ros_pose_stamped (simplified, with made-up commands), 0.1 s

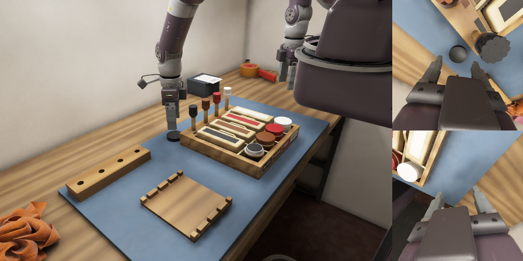R 314 -301 959, 1 0 -100, 71 -70 0, 70. L 539 51 880, 0 0 -100, -60 80 0, 71. Base. Camera -7 579 1276, 56 -66 -50, -77 -64 -2
right_pose: {position: {x: 0.3140, y: -0.3010, z: 0.9588}, orientation: {x: 0.922, y: 0.387, z: 0.002, w: 0.002}}
right_gripper: {position: 0.0700}
left_pose: {position: {x: 0.5393, y: 0.0510, z: 0.8798}, orientation: {x: 0.316, y: -0.949, z: -0.002, w: 0.002}}
left_gripper: {position: 0.0710}
base: {forward: 0.0000, left: 0.0000, turn_left: 0.000}

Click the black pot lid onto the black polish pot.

right_pose: {position: {x: 0.3133, y: -0.3004, z: 0.9530}, orientation: {x: 0.925, y: 0.381, z: 0.004, w: 0.003}}
left_pose: {position: {x: 0.5393, y: 0.0515, z: 0.8798}, orientation: {x: 0.316, y: -0.949, z: -0.001, w: 0.002}}
base: {forward: 0.0000, left: 0.0001, turn_left: 0.000}
